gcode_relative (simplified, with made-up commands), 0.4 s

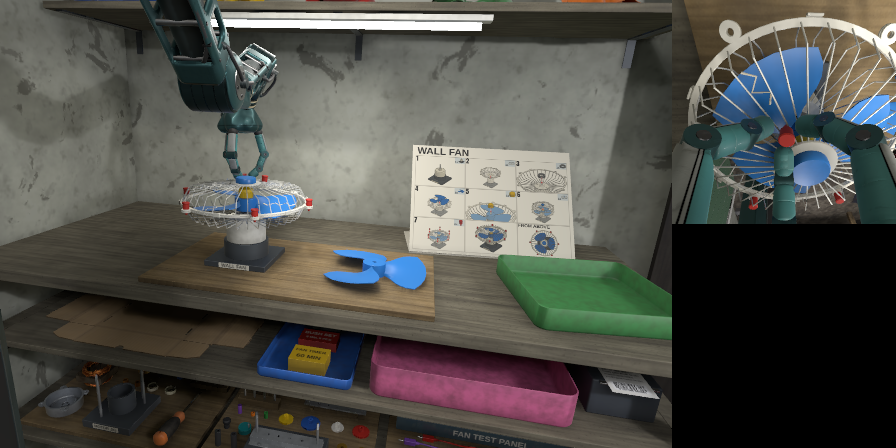R 368 442 202, -1 -11 -99, 29 -95 11, 24, tips 0 -19 152, 18 10 152, -18 10 152. Base. Camera 15 -513 370, 52 81 -27, 85 -53 5

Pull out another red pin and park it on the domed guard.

G91 G1 X0.6 Y-2.3 Z-0.5 A0.0 B0.0 C0.0 S27.9
M100 (index) -1.6 -0.2 1.1
M100 (middle) -0.5 0.2 0.9
